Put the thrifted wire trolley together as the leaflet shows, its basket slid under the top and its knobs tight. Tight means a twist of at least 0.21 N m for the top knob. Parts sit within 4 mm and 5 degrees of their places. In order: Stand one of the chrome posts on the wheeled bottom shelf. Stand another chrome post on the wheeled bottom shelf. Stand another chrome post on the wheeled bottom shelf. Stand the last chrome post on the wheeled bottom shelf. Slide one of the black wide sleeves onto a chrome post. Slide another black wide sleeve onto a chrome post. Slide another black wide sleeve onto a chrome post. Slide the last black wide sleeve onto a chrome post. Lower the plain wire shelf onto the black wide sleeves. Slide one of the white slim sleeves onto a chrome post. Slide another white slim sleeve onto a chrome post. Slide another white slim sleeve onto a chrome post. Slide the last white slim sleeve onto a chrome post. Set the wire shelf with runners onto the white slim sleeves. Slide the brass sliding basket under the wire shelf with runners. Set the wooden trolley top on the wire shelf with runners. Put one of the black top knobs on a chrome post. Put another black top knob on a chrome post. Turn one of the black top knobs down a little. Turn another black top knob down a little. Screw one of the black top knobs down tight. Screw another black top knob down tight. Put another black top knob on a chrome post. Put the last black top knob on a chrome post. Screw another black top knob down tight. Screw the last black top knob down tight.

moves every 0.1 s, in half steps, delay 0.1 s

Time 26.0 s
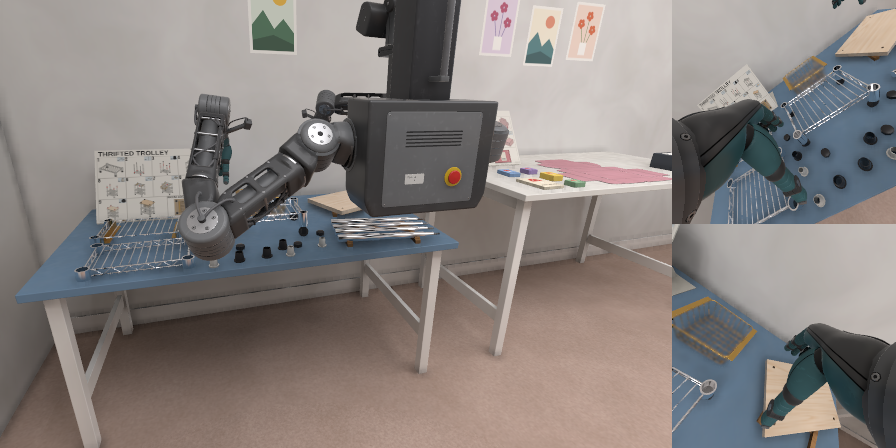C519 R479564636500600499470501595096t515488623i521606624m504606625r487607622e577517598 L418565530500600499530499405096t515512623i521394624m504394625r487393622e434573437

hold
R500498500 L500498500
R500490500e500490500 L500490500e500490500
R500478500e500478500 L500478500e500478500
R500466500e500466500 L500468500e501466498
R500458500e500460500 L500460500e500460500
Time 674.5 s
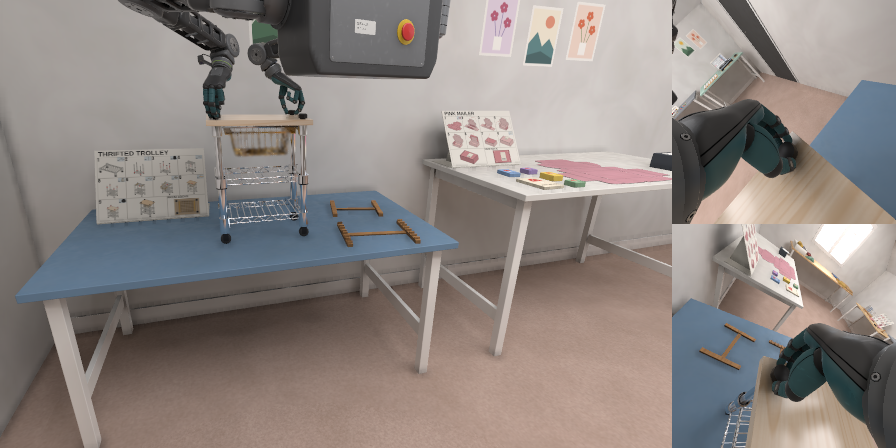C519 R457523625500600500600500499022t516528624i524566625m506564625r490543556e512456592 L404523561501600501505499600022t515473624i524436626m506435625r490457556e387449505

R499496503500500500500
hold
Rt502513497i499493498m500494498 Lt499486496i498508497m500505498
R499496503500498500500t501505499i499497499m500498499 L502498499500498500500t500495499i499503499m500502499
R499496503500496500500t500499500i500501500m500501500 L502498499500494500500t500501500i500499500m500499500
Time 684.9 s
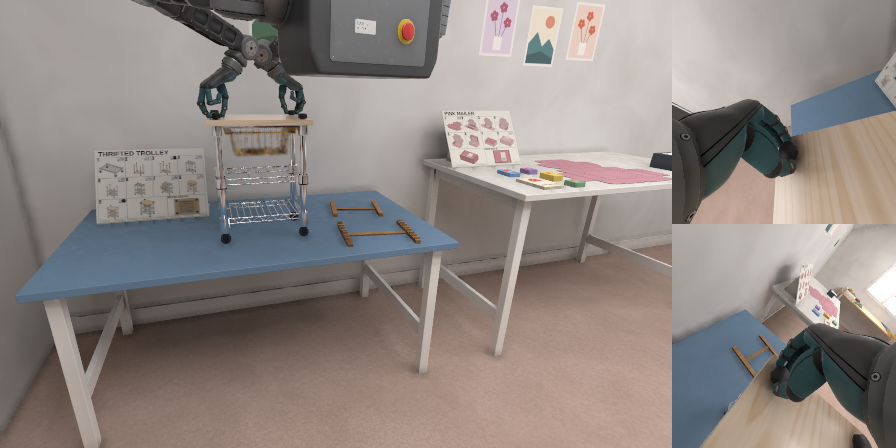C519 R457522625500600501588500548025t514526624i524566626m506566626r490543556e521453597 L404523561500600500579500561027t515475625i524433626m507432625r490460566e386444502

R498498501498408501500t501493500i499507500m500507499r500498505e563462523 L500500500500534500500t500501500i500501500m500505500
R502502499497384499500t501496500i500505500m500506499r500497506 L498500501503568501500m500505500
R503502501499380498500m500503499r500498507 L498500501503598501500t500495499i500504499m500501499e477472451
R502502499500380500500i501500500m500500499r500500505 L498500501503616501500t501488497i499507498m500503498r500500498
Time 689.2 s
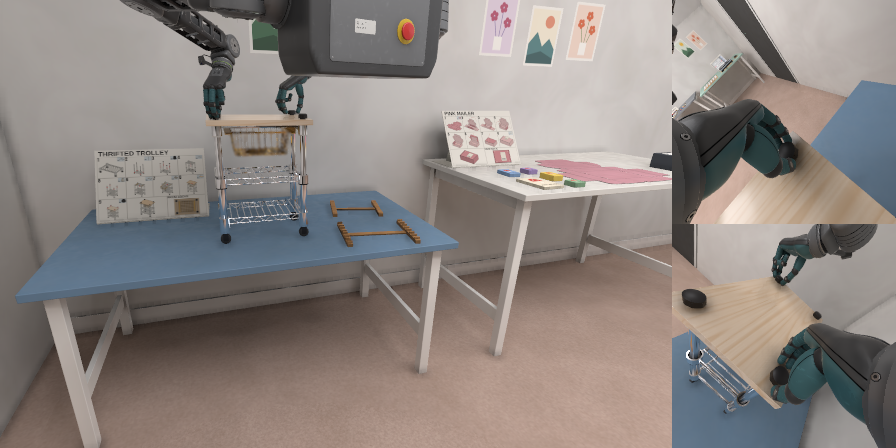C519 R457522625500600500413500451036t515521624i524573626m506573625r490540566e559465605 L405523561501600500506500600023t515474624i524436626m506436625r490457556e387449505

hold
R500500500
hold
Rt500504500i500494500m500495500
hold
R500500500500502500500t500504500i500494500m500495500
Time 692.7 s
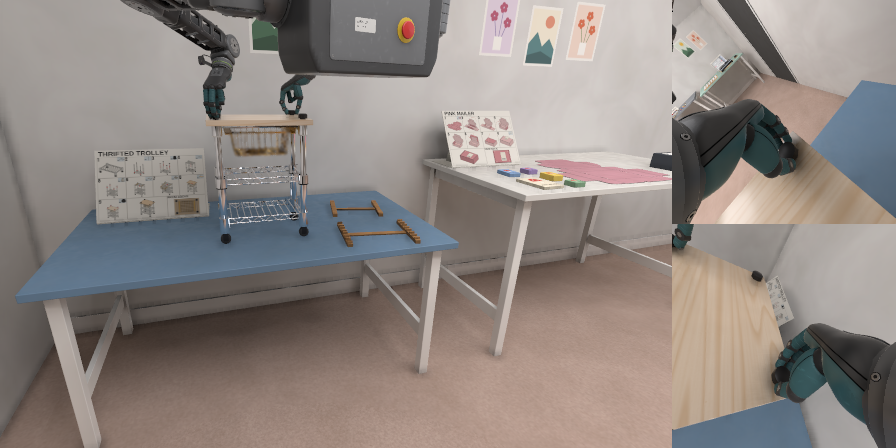C519 R457522625500600500406500533021t512527624i524562625m506564625r489543556e568456604 L405523561501600500506500600023t515474624i524436626m506436625r490457556e388449505

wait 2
Rt507515496i498492497m500493497
Rt499500500i500499500m500499500
Rt500498500i500502500m500502500
Rt501496500i500504500m500504500
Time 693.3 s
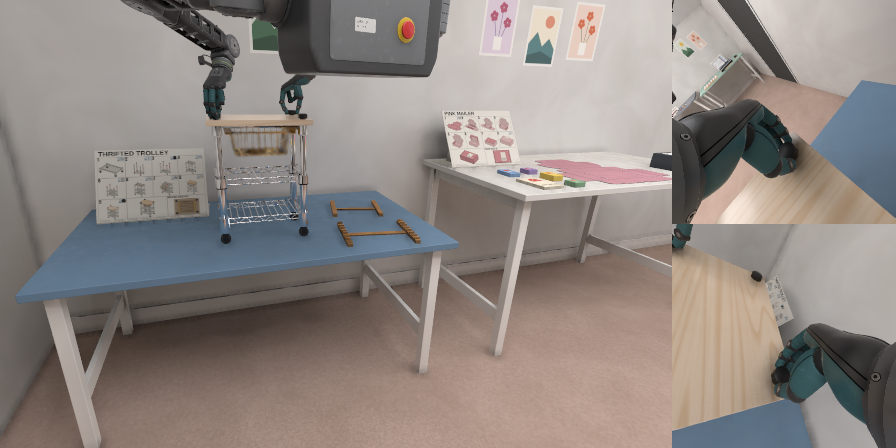C519 R457522625500600500406500533024t511526624i525563626m506565625r489543556e568456604 L405523561501600500506500600023t515474624i524436626m506436625r490457556e388449505

Rt502492500i500512500m500511500r500499502 Lm500503499
Rt503492500i500513499m500509500r501498506
Rt502495500i499508500r501498508
Rt502499500i499502500m500501500r501498506
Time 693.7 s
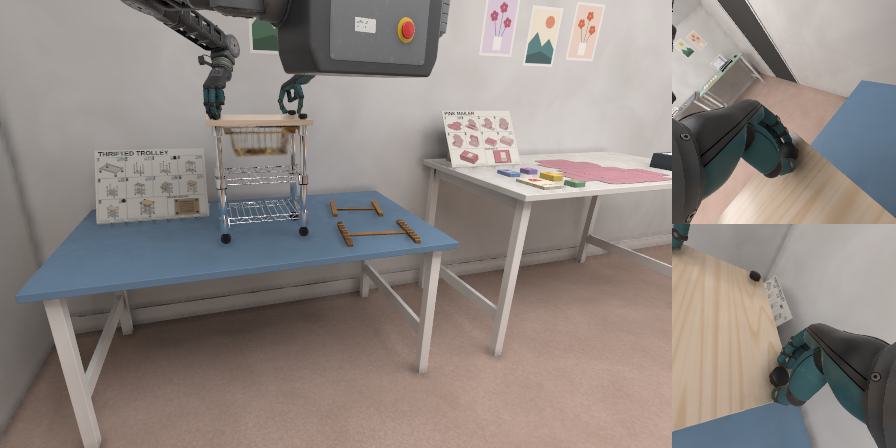C519 R457522625500600500406500533042t514518624i525575625m506575625r490541559e568455604 L405523561501600500506500600023t515474624i524436626m506436625r490457556e388449505

Rt501501500i499499500r500500504
Rr500500503
hold
Rt500501500
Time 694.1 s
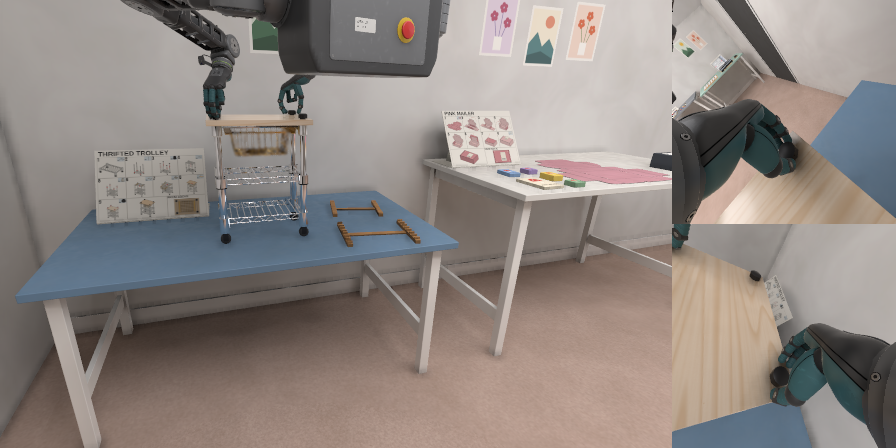C519 R457522625500600500406500533042t515518624i524575625m506575625r490540565e568455604 L405523561501600500506500600023t515474624i524436626m506436625r490457556e388449505

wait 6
R500492500 L500500500500498500500t500494499i499504499m500502500
R500482500 L500500500500494500500t499500500i500501500m500501500
R500468500 L500500500500480500500t500502500i500498500m500498500
R500462500 L500500500500460500500t500504500i500496500m500496500
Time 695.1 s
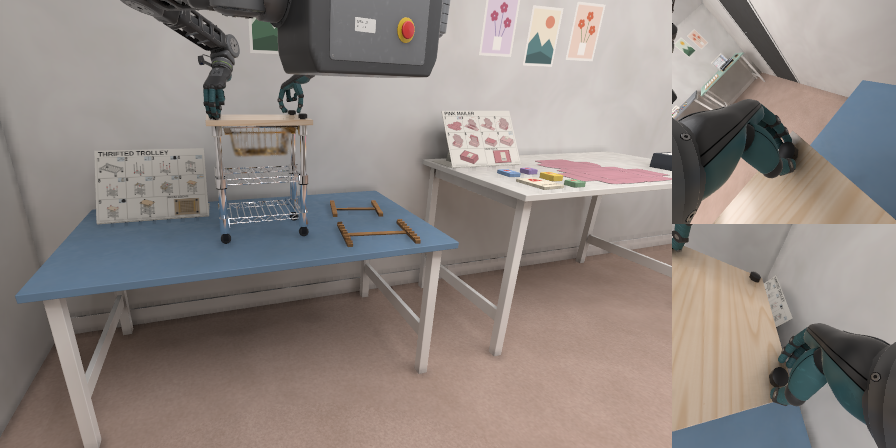C519 R457520625500600500406500533041t515519624i524575625m506575625r490540566e569455604 L405523561501600500504500600024t514474625i524435626m507435625r490457556e387449505

R500464500 L498500501499428498500t501506500i500491500m500492500r500501502
R500474500 L498498501499398498500r500502506e478512471
L497498499499382498500t501502500i500496500r500503507
L498498501499380498500r500502506e462508436
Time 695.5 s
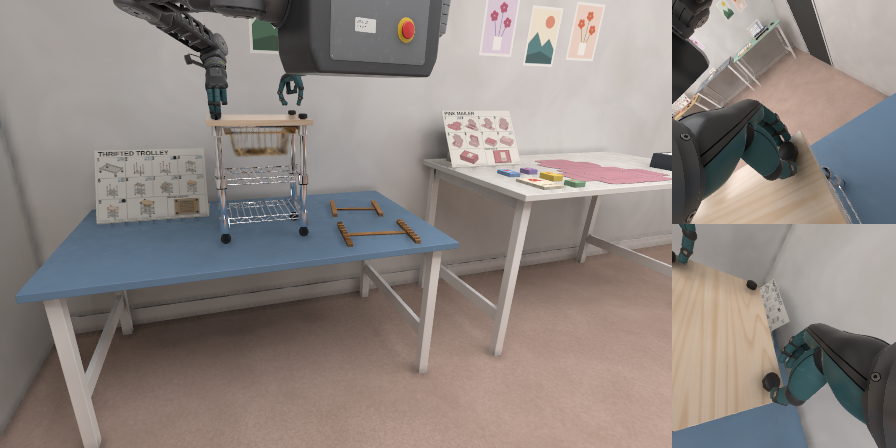C519 R457514625500600500406500533041t515519624i524575625m506575625r490540566e569453604 L405523561501600501460500592037t515480625i524427626m507428625r490458558e385451502

L499500498498380497500t500499500r500501505
R500500500 L500498500498378497500e459498410
L499498498499378498500
L498498501499378498500e468486394
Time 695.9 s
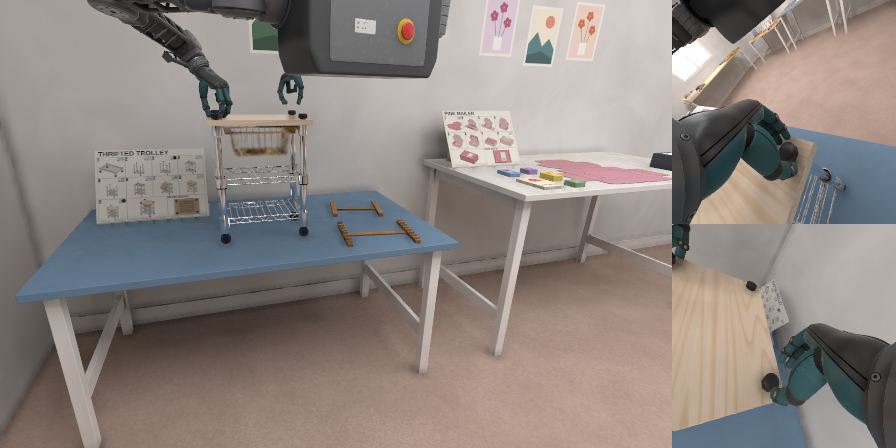C519 R457513625500600500406500533041t515519624i524575625m506575625r490540566e569453604 L405523561500600500405500532038t515480625i524427626m507427626r490460565e377453488

L497500499501380497500
L500498500501382497500
L502498499501396497500e492472419
L503498501500410500500
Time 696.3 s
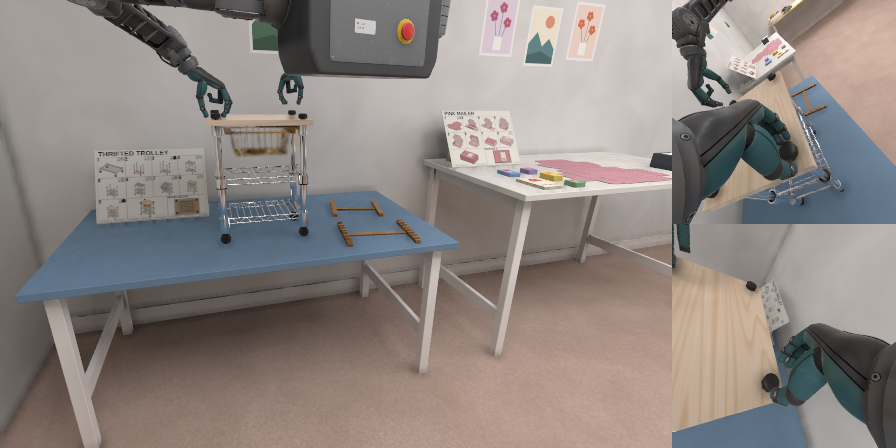C519 R457513625500600500406500533041t515519624i524575625m506575625r490540566e569453604 L404523561501600499412500452038t515479625i524427626m507427626r490460566e372450468

L500500500500422500500e505448468
R500500500 L500500500500430500500
L502500499500438500500
L502500499500442500500e504476492
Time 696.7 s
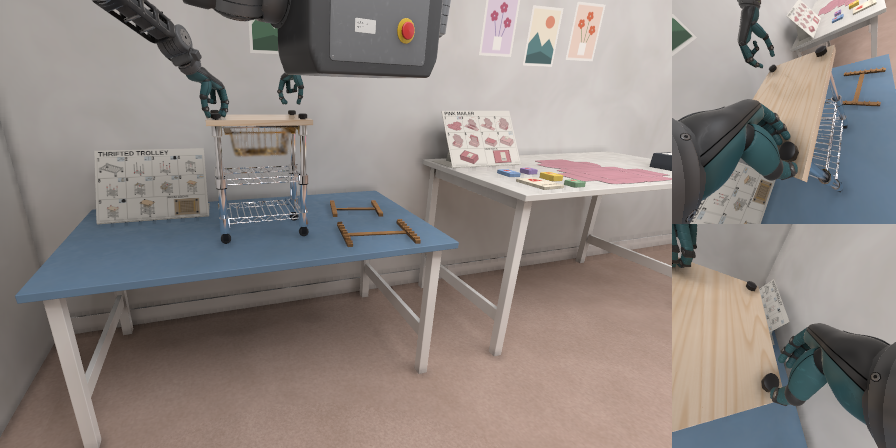C519 R457513625500600500406500533041t515519624i524575625m506575625r490540566e569453604 L404523561501600500452500412038t515479625i524427626m507427626r490460566e373441460

L502500499499444498500e497506485
L500502500499438498500e492534488
L500502500500432500500e492546496
L498500501500426500500e491554501
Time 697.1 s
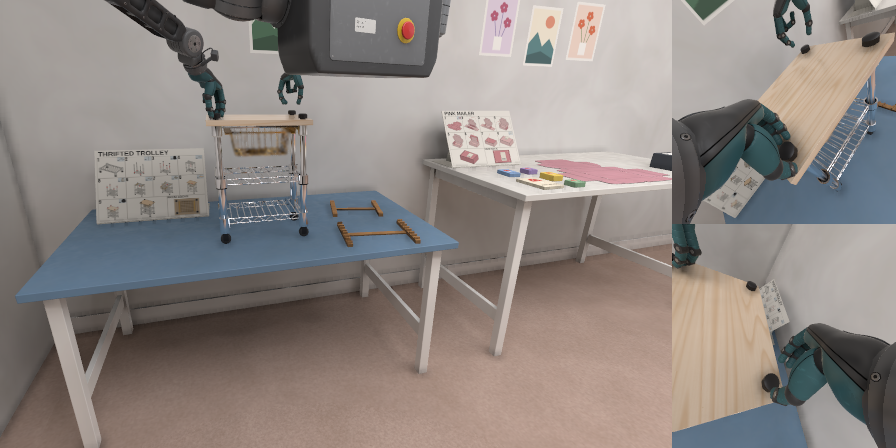C519 R457513625500600500406500533041t515519624i524575625m506575625r490540566e569453604 L405523561501600499490499400038t515479625i524427626m507427626r490460566e373440458

L498500501500416500500e494554523
L498498501500398500500
L501498502500386500500
L501500502500380500500
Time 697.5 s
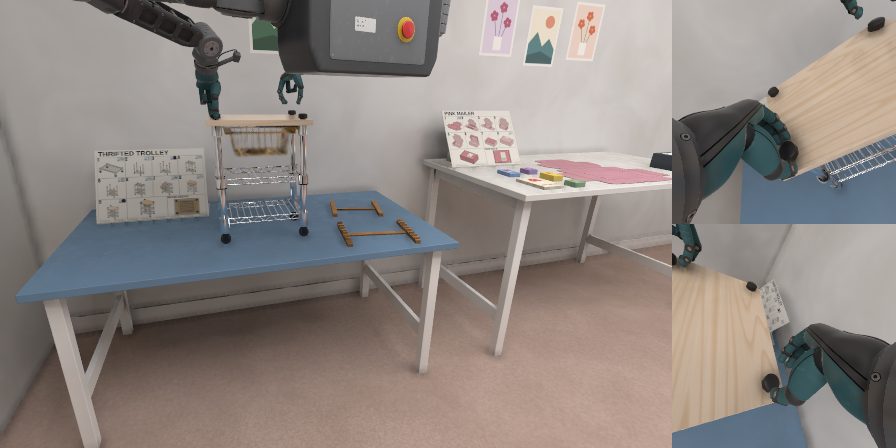C519 R457513625500600500406500533041t515519624i524575625m506575625r490540566e569452604 L405523561501600499546499411038t515479625i524427626m507427626r490460566e371450462

L501502502499378498500e527498616
Re500496500 L503502501497378499500e535492616
L500500500496378501500
R500496500500500500500 L503500501494378499500e542498595
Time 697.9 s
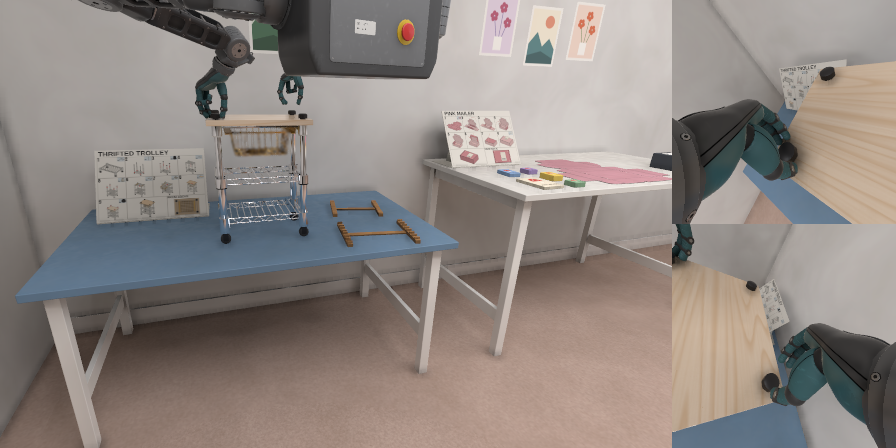C519 R457514625500600500406500533041t515519624i524575625m506575625r490540566e569453604 L404523561501600501597499475038t515479625i524427626m507427626r490460566e376450483

R500504500 L504504499496386498500e544476581
L504500499496404498500e543452565
L500496500497430499500e532458544
L498498501497462499500
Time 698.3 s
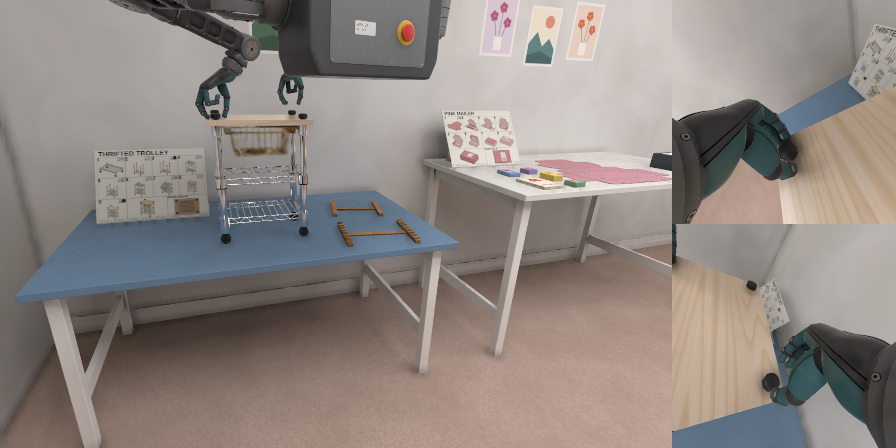C519 R457513625500600500406500533041t515519624i524575625m506575625r490540566e569452604 L405523561501600501587499549038t515479625i524427626m507427626r490460566e384447499

hold
hold
hold
L501500502500504500500t500495500i500506500m500505500
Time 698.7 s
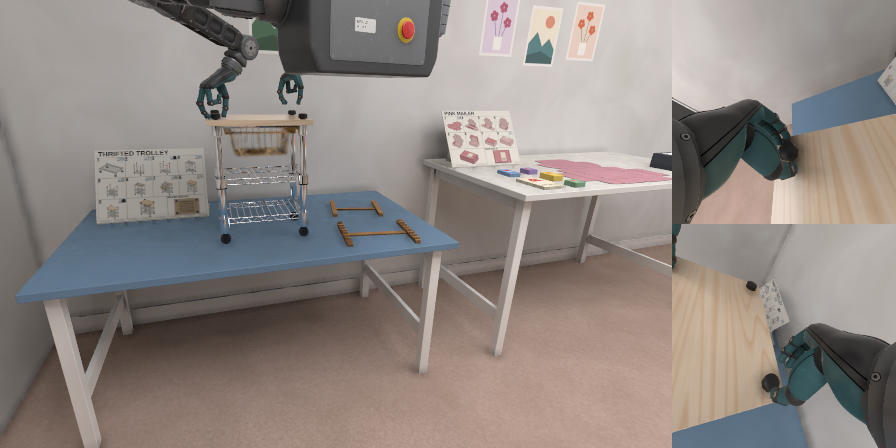C519 R457514625500600500406500533041t515519624i524575625m506575625r490540566e569452604 L404523561501600500578499563038t515479625i524427626m507427626r490460566e386445502

L501500502499506503500i500507500
L500500500499508503500t500495500i500507500m500506500
L500500500501508502500t500495500i500507500m500506500
L500500500500516500500t500495500i500502500m500506500
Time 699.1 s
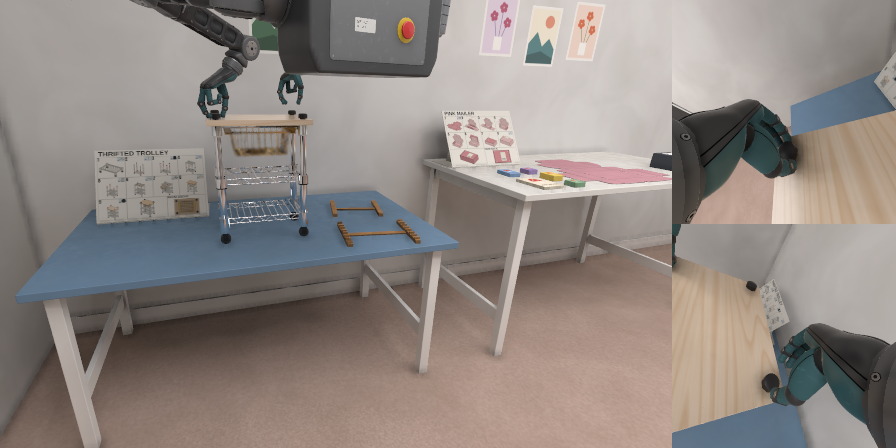C519 R457513625500600500406500533041t515519624i524575625m506575625r490540566e569452604 L405523561500600500580500560028t515475625i524433626m507432626r490460566e386444502

L500500500500532500500t500499499i499503499m500501499
L500500500500568500500t500493498i499506498m500503498r500500499e488474472
L500500500502600499500t500487496i499509497m499506497r500500497
L500500500501616502500i499508498e469470432
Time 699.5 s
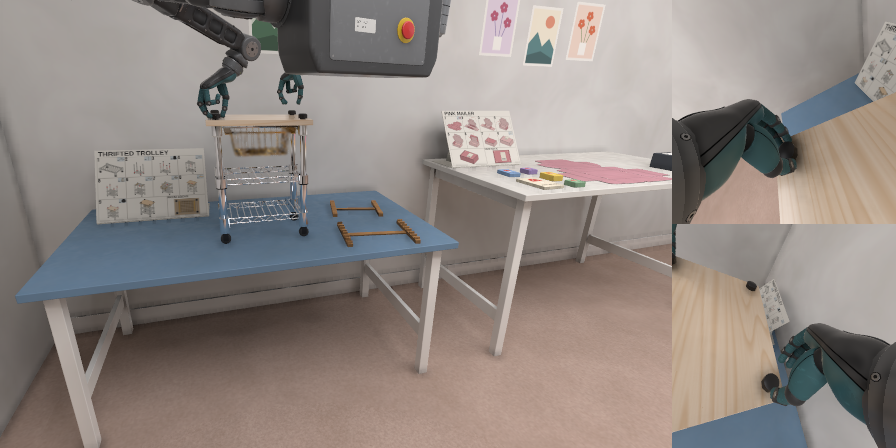C519 R457513625500600500406500533041t515519624i524575625m506575625r490540566e569452604 L404523561500600500592500540025t516474624i524434626m506434625r490460566e385442499

L498498501501620502500t500486497i499508498r500500497
L498498501501620502500t500485496i498509498m500506498r500500497e464482404
L500498500503620501500t501483495i498510497m500507497
L500496500503620501500r500499497e464524382
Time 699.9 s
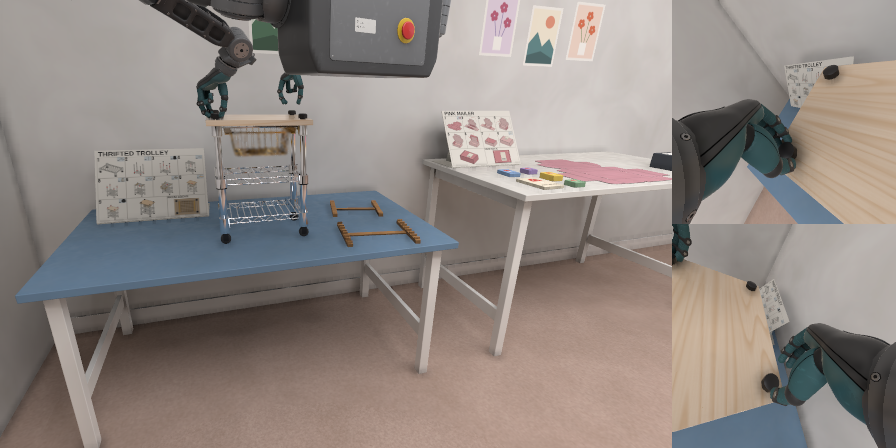C519 R457513625500600500406500533041t515519624i524575625m506575625r490540566e569452604 L405523561500600499592500460023t515473624i524436626m506435625r490460562e378438484

L498496501500618500500r500499497
L497496502501606502500
L497496502503592501500r500499498e495500438
L498498501502582499500
